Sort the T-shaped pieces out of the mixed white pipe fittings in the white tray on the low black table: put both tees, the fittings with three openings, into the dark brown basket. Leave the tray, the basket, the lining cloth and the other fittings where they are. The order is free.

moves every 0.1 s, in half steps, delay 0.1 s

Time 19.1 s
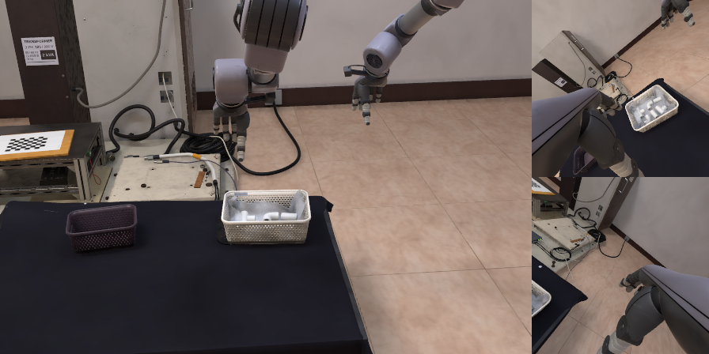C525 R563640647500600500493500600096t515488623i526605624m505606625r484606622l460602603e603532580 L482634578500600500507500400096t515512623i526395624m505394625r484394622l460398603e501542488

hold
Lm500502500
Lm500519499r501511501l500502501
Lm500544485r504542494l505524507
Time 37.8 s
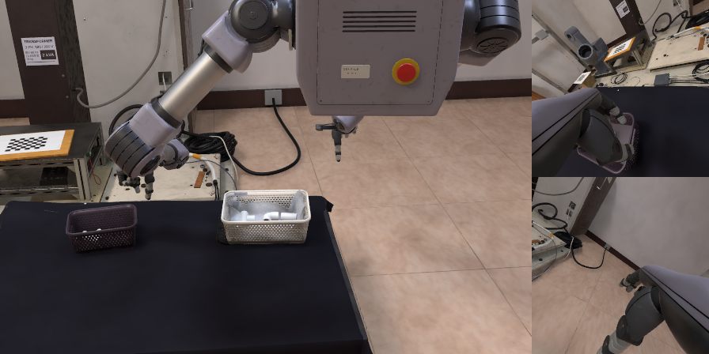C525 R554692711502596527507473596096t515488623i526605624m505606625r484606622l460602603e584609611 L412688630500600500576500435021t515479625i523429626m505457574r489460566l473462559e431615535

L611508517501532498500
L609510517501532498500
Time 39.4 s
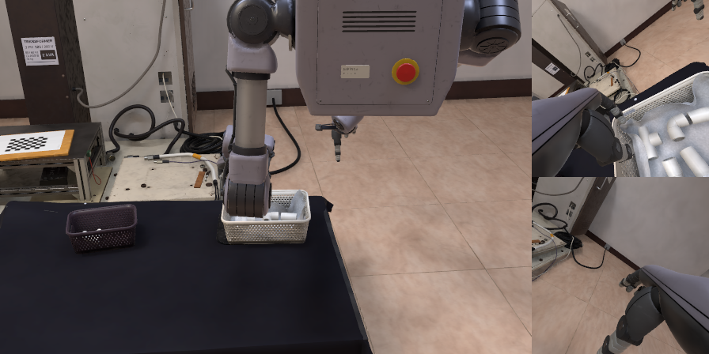C525 R554692711501596527507473596096t515488623i526605624m505606625r484606622l460602603e584609611 L477693639500600500519500402021t515479625i523429626m505457574r489460566l473462559e487642534

L536560507
L532576506
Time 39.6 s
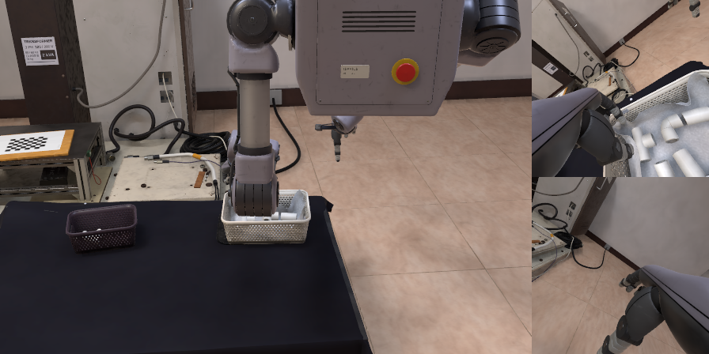C525 R555692711502596527507472596096t515488623i526605624m505606625r484606622l460602603e584609611 L482700640500600500520500402020t515478625i523430626m505457574r489460566l473462559e493642536

L518574503
L504558500500500500500
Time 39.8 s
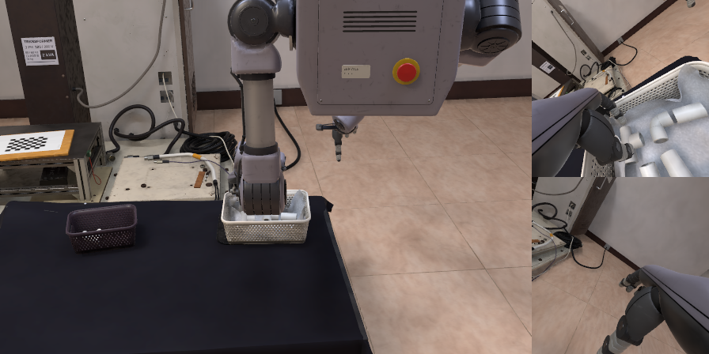C525 R555692711502596527507472596096t515488623i526605624m505606625r484606622l460602603e584609611 L484707640500600500520500402020t515478625i523430626m505457574r489460566l473462559e495643537

L498544499
L498532499
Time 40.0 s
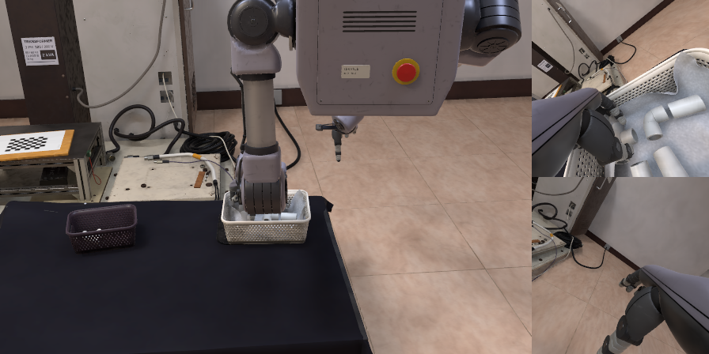C525 R554692711502596527507473596096t515488623i526605624m505606625r484606622l460602603e584609611 L484714640500600500520500402020t515478625i523430626m505457574r489460566l473462559e495643539

L500518500
hold
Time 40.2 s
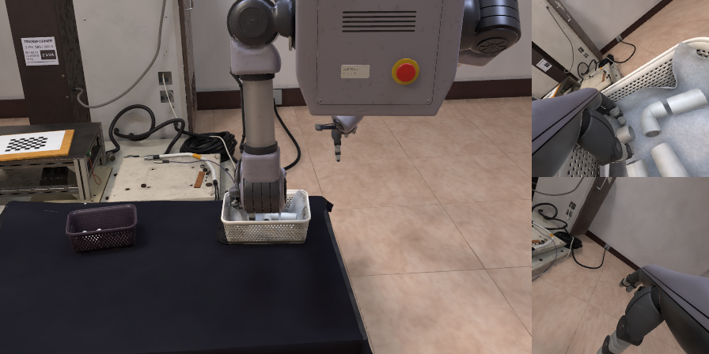C525 R554692711502596527507473596096t515488623i526605624m505606625r484606622l460602603e584609611 L484716640500600500520500402020t515478625i523430626m505457574r489460566l473462559e495643540

hold
hold
Lt500495500i500505500
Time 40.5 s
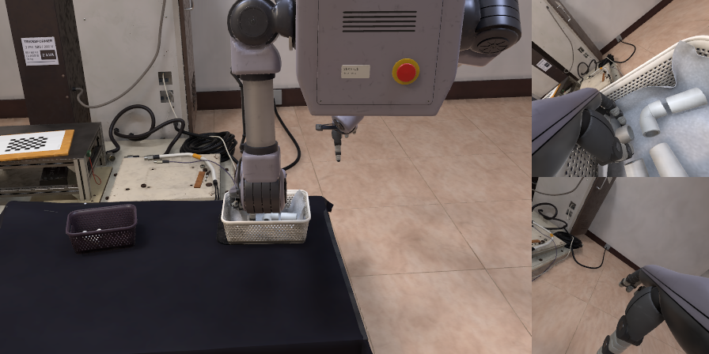C525 R554692711502596527507473596096t515488623i526605624m505606625r484606622l460602603e584609611 L484716640500600500520500402020t515478625i523430626m505457574r489460566l473462559e495643540

Lt500494500i499507500
Lt500494499i499507499
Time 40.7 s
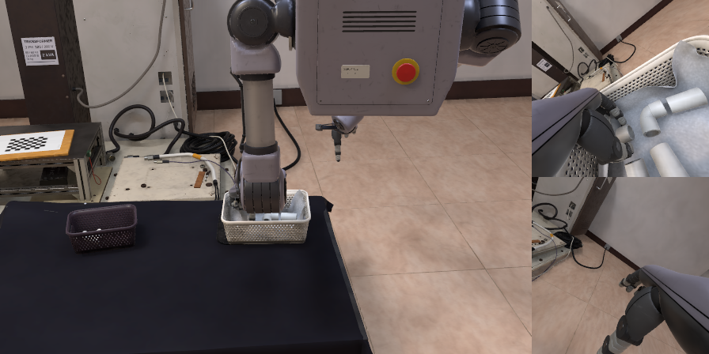C525 R554692711501596527507473596096t515488623i526605624m505606625r484606622l460602603e584609611 L484716640500600500520500402014t515475625i522434626m505457574r489460566l473462559e495643540

Lt500494499i499507499
Lt500497499i500504499
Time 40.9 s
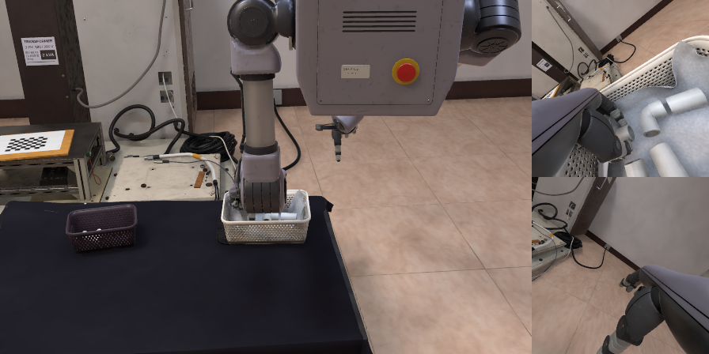C525 R554692711502596527507473596096t515488623i526605624m505606625r484606622l460602603e584609611 L484716640500600500520500402012t515473625i522436626m505457574r489460566l473462559e495643540

Lt501491498i499509497m500500498r500500498l500500499
Lt502486496i499514495m500500497r500500497l500500497
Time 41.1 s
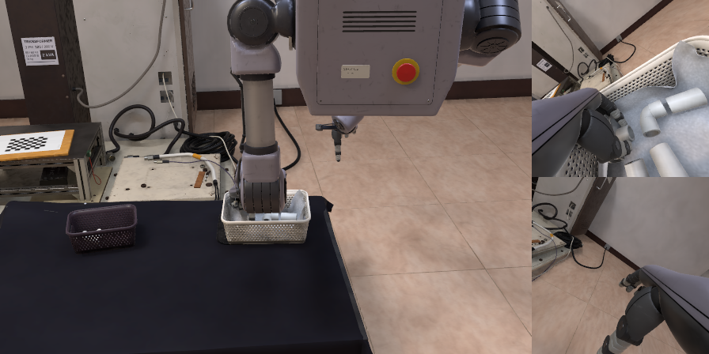C525 R554692711502596527507473596096t515488623i526605624m505606625r484606622l460602603e584609611 L484716640500600500520500402012t515473625i522436626m505457574r489460566l473462559e495643540

Lt502484496i499514495m500500497r500500497
L501494496m500500497r500500497l500500498
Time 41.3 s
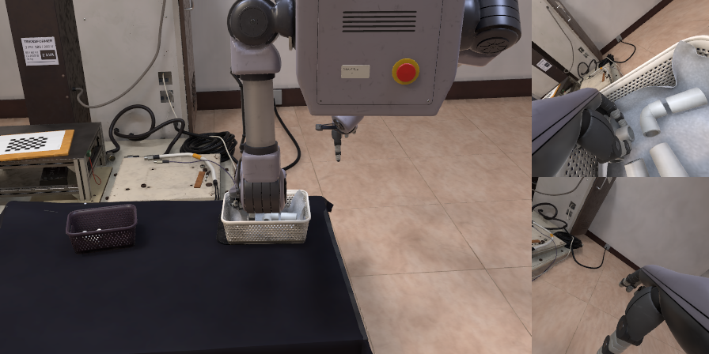C525 R554692711502596527507473596096t515488623i526605624m505606625r484606622l460602603e584609611 L484716640500600500520500402010t514472624i522438625m505457572r489460564l473462557e495643540

L501482492m500500497r500500497l500500498
L500468489t503486496i499514495m500500497r500500497l500500498
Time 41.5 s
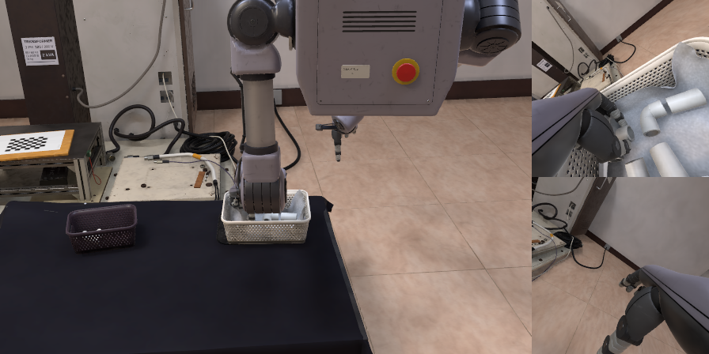C525 R554692711502596527507473596096t515488623i526605624m505606625r484606622l460602603e584609611 L484715640500600500520500402009t514471624i522438625m505457570r489460562l473462556e495643539

L499452491m500500497r500500497l500500498
L500436496
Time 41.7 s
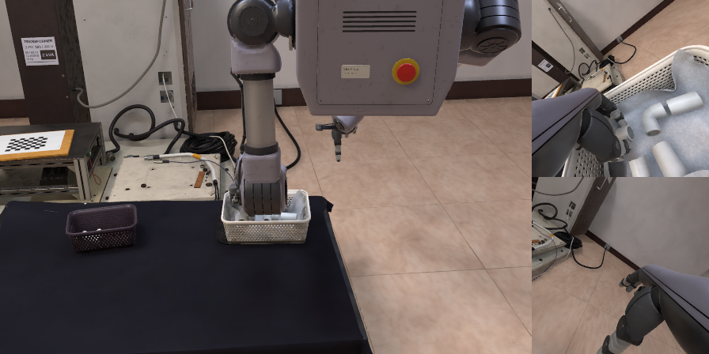C525 R554692711501596527507473596096t515488623i526605624m505606625r484606622l460602603e584609611 L484709639500600500520500402009t514471624i522438625m505457568r489460559l473462554e496642536

L500422500m500500497r500499498l500499498
L500424500
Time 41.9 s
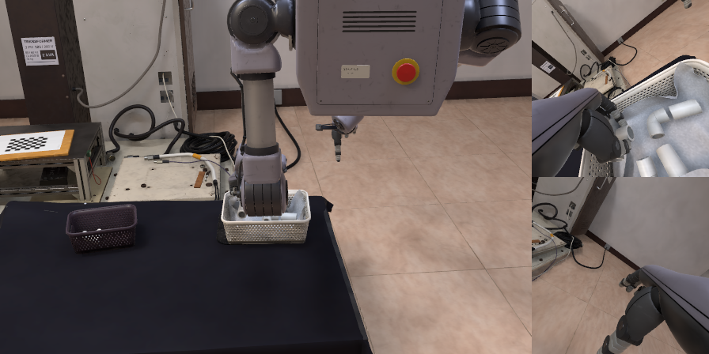C525 R554692711501596527507473596096t515488623i526605624m505606625r484606622l460602603e584609611 L484703638500600500520500402009t514471624i522438625m505457567r489460559l473462554e496642535

L500442500
L500462500m500499498r500499499l500499498
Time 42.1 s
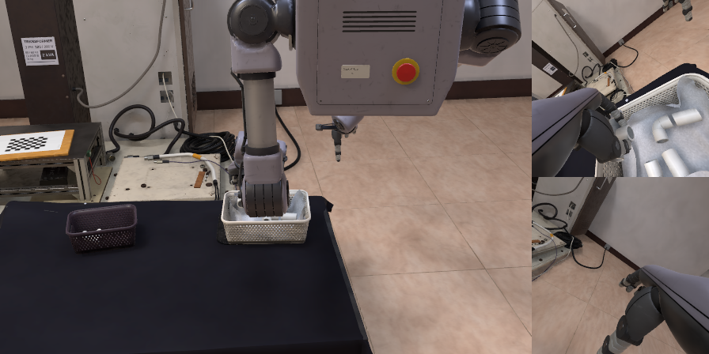C525 R554692711501596527507473596096t515488623i526605624m505606625r484606622l460602603e584609611 L484695638500600500520500402009t514471624i522438625m505456565r488459558l473462553e496642534

hold
hold
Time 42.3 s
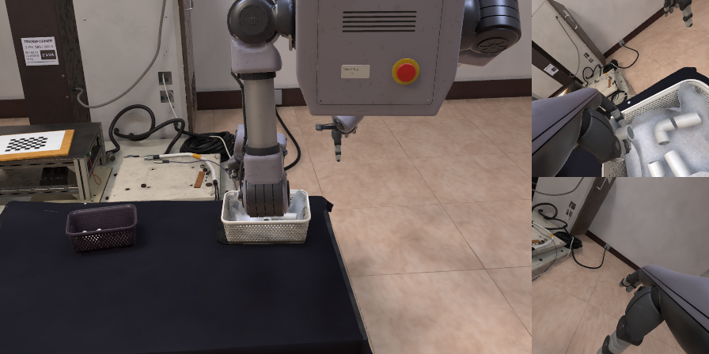C525 R554692711501596527507473596096t515488623i526605624m505606625r484606622l460602603e584609611 L484692638500600500520500402010t514471624i522438625m505456564r488459557l472461552e497642534

Lt504486496m500499499r500499499l500499500
hold
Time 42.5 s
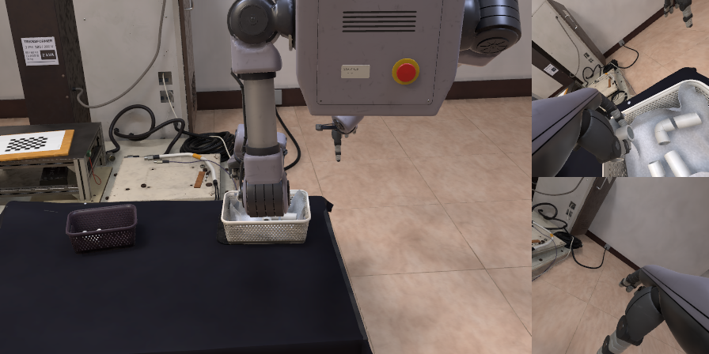C525 R554692711502596527507473596096t515488623i526605624m505606625r484606622l460602603e584609611 L484692638500600500520500402010t514471624i522438625m505455563r488458557l472461551e497642534

hold
hold
